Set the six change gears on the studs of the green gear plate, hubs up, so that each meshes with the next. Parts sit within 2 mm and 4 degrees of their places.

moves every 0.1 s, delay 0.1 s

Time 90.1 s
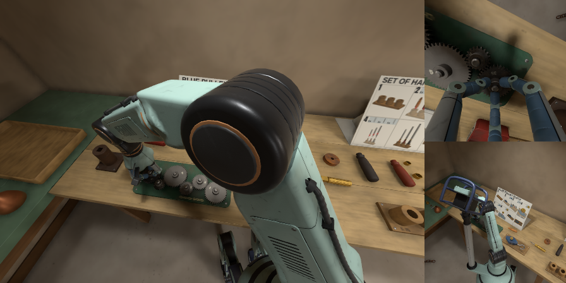C551 R439624319500600501404500529018t500483645i515508645m485508645e507524280

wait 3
Rt500512494i484491491m515491491
Rt500501500i499500500m501500500
Rt500498500i502501500m498501500
R501496500t500496500i503502500m497502500
R501487500t500493500i506504500m494504500
R502476501501500502500t500492500i507504500m492505500
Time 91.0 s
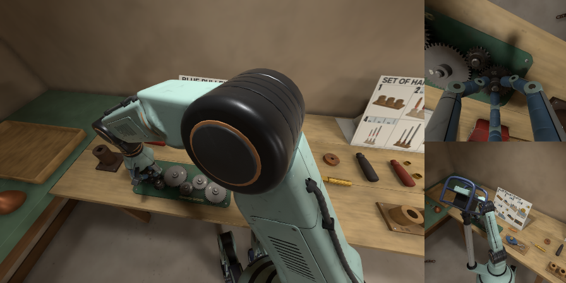C551 R439622319500600501404500529025t500479646i518510645m482510646e508523279

R510473506502499508500t500494501i506504501m494504501
R519476511503499515500i503502501
R525477515504499518500
R527477516506499517500
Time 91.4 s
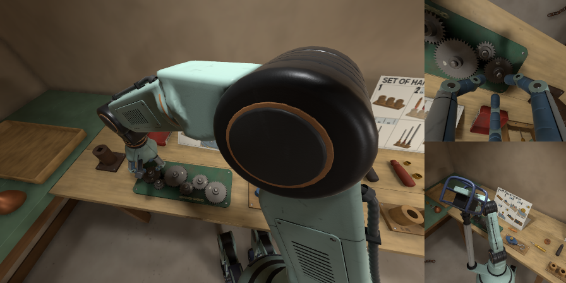C551 R444611323484599505405483528040t500472647i524514646m476514646e523514274

R529477517510500514500
R530476517513501512500
R530476516515502511500
R531476516516503510500
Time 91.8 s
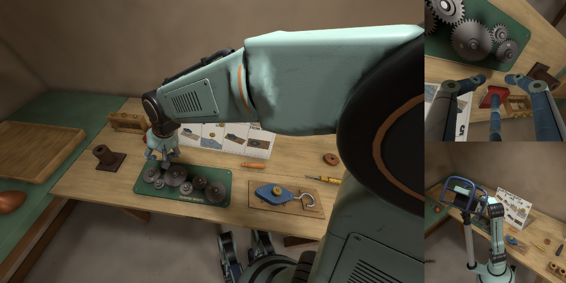C551 R457601330464591520412459523040t500472647i524514646m476514647e540506264

R531475516517503508500
R531474517517503507500
R528477515515503506500
R524481512512503504500
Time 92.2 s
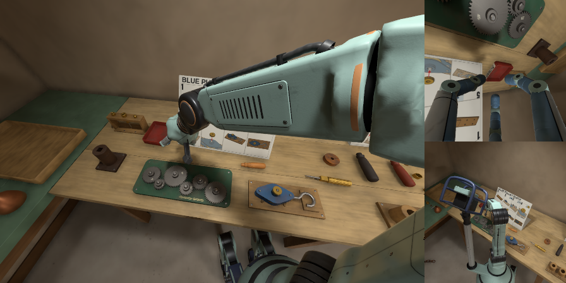C551 R470589338454577544419444514040t500472647i524514646m476514647e552502252

R516487509508503502500
R509493506505502501500
R504497503
R502499501501500500500
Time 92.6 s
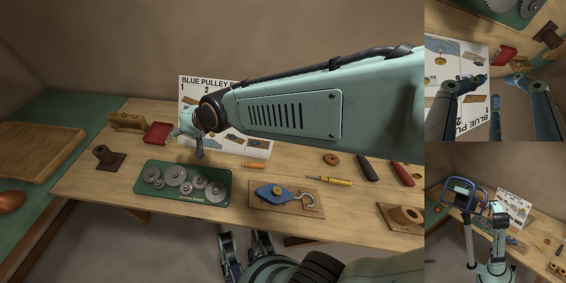C551 R476584342453571553421440511040t500472647i524514646m476514647e554502248

hold
hold
hold
hold
